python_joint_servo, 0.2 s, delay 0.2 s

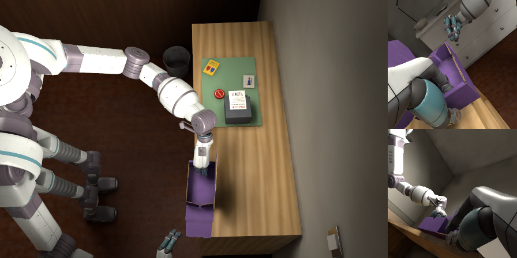R joints 21 25 14 67 134 -94 -110, 563 -359 792, 44 85 -28, 2 31 95, 0, tips 21 50 153, 30 65 155, 6 63 154. L joints 67 23 -59 86 75 -67 -51, 689 -62 824, 8 -1 -100, 9 100 0, 12, tips 22 -40 153, 30 -73 155, 6 -72 154. Torso joints 504. Base. Camera 687 -597 2393, -2 42 -91, 100 -2 -3
right.servo_j([0.374, 0.432, 0.244, 1.168, 2.341, -1.643, -1.921])
right.gripper.move(0.000)
right.move_thumb(0.021, 0.050, 0.153)
right.move_index(0.030, 0.065, 0.155)
right.move_middle(0.006, 0.063, 0.154)
left.servo_j([1.176, 0.406, -1.033, 1.500, 1.317, -1.177, -0.883])
left.gripper.move(0.012)
left.move_thumb(0.022, -0.040, 0.153)
left.move_index(0.030, -0.073, 0.155)
left.move_middle(0.006, -0.072, 0.154)
torso.move(0.504)
base.move(0.000, 0.000, 0.000)

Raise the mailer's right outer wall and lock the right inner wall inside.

right.servo_j([0.380, 0.432, 0.242, 1.162, 2.339, -1.642, -1.921])
right.move_thumb(0.022, 0.052, 0.152)
right.move_index(0.030, 0.062, 0.154)
right.move_middle(0.006, 0.064, 0.154)
left.servo_j([1.165, 0.397, -1.039, 1.469, 1.309, -1.163, -0.908])
left.gripper.move(0.007)
left.move_thumb(0.022, -0.039, 0.153)
left.move_index(0.029, -0.067, 0.155)
left.move_middle(0.006, -0.065, 0.154)
